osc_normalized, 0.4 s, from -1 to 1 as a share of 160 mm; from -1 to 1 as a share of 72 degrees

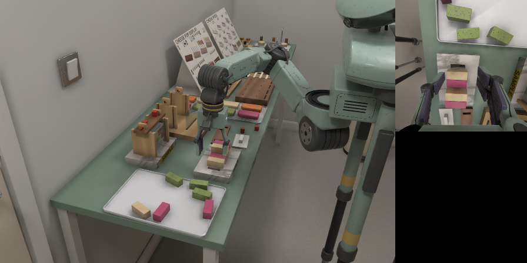R 548 58 92, 0 0 -100, 100 4 0, 69. Base. Camera 287 972 694, 28 -83 -49, -95 -32 0

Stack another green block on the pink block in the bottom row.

[0.065, 0.440, -0.155, -0.002, 0.000, 0.041, -0.14, 0.000, 0.000, 0.000]
